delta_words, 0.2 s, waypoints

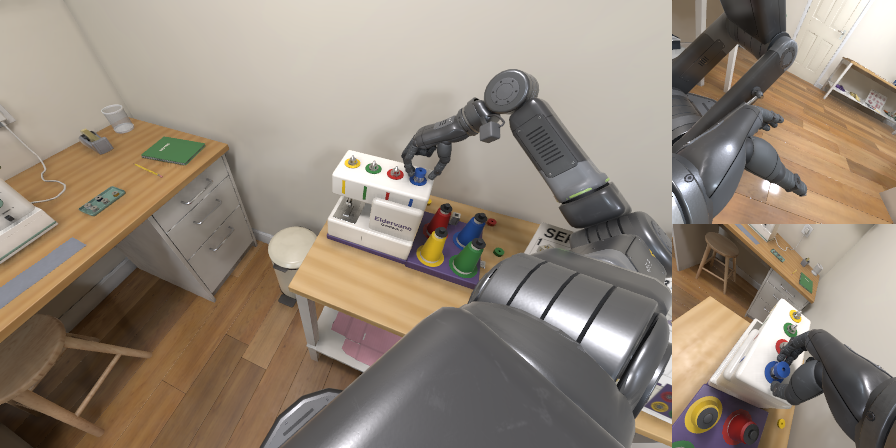R 207 398 504, 0 100 0, -92 0 40, 32, tips 15 23 124, 24 70 125, 7 71 126, -10 40 66, -22 39 59. L -220 880 -344, 12 47 -88, -99 3 -12, 96, tips 15 12 123, 21 -106 124, 4 -106 125, -13 -107 122, -28 -104 102. Base. Head -37 49. Camera 1420, 1 76 65, 100 -1 0

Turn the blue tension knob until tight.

R left 1 away 1 ccw 29 close 1t500500500m500500500r500500500l500500500 L right 0 B500500500
